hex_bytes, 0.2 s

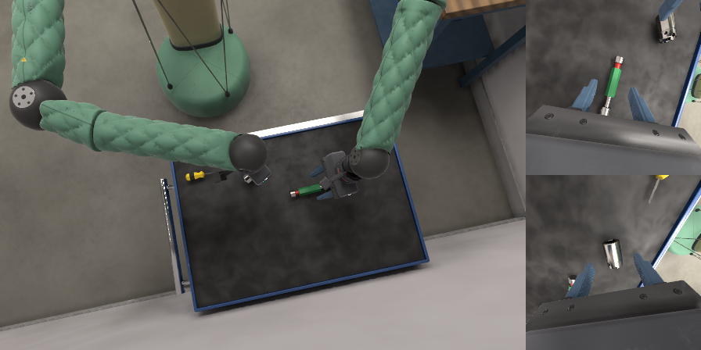R -34 983 196, 0 100 1, -67 0 74, 70. L 151 986 156, -43 89 -15, -30 1 96, 56. Camera 2016, 0 98 19, 100 0 0

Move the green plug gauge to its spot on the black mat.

7FB80E81780581485C5D180880981980F8168877DA
